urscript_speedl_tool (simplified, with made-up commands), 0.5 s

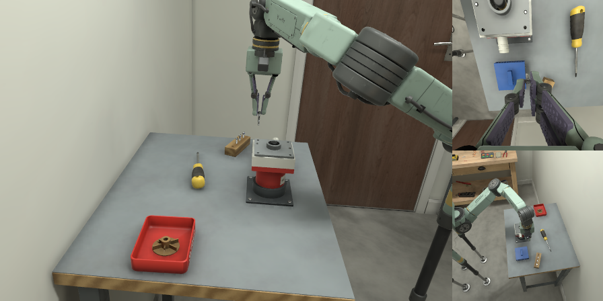R 99 298 895, -1 100 1, -99 -1 13, 8. Base. Camera 473, 2 43 90, 100 -4 0

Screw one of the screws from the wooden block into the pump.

speedl(in_tool([0.139, -0.130, -0.020, -0.01, 0.00, -0.19]), a=5)
rq_move(244)
set_base([0.000, 0.000, 0.000])
